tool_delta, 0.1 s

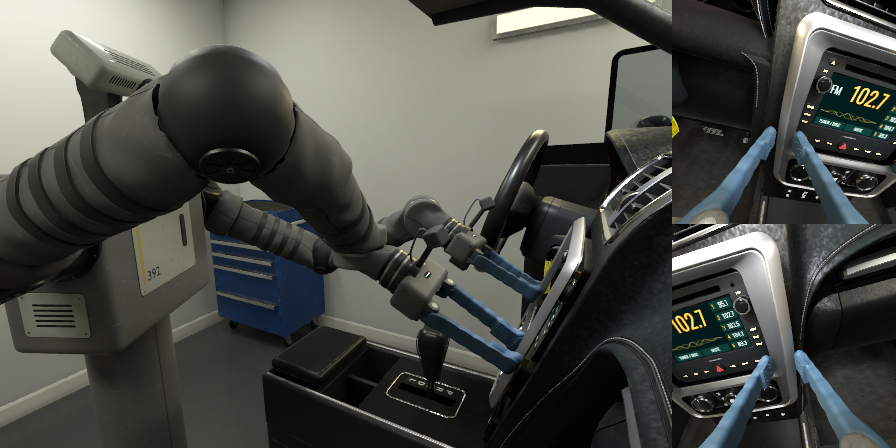R 221 265 449, 76 50 -42, -54 12 -84, 34. L 354 262 645, 69 49 -54, -56 -12 -82, 26. Camera 1312, -1 19 98, 100 4 0

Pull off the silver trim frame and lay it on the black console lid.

R496498480499500500466 L496500479500500500474
